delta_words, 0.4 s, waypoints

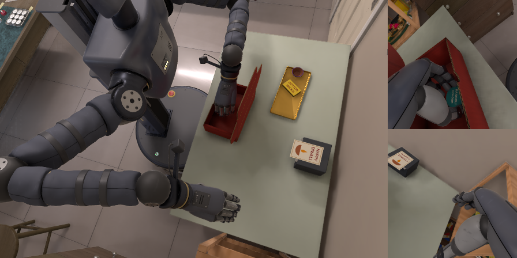R -64 723 71, 3 100 8, 96 -1 -28, 96, tips 15 -12 123, 21 106 124, 4 106 125, -13 107 122, -28 104 102. L -44 959 443, -1 100 -2, 30 3 95, 34, tips 14 -22 124, 21 -70 125, 4 -71 126, -12 -64 122, -28 -66 110. Base. Camera 989, -15 93 34, 99 16 0

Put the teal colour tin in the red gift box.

R right 0 L right 1 down 11 tipaway 0 open 2t500502500i500498500m500498500r500498500l500498500 B500500500
